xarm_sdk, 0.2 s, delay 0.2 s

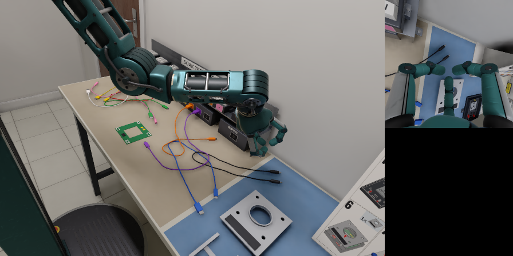R 493 -386 127, 42 -40 -81, -31 -91 29, 17, tips 0 -17 136, 14 8 137, -14 8 136. Base. Camera -30 -603 554, 56 57 -60, 76 -64 9
arm.set_servo_cartesian([492.9, -385.9, 126.5, 160.6, -30.3, -8.7])
arm.set_gripper_position(96)
arm.move_thumb(0.0, -16.9, 136.5)
arm.move_index(14.1, 8.1, 136.6)
arm.move_middle(-14.4, 8.3, 136.2)
base.move(0.0, 0.0, 0.0)

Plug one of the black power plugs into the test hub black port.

arm.set_servo_cartesian([492.8, -386.0, 87.3, 160.6, -30.3, -8.7])
arm.move_thumb(0.0, -16.7, 136.8)
arm.move_index(13.7, 8.3, 136.5)
arm.move_middle(-14.5, 8.4, 136.7)
base.move(-0.1, 0.0, 0.0)
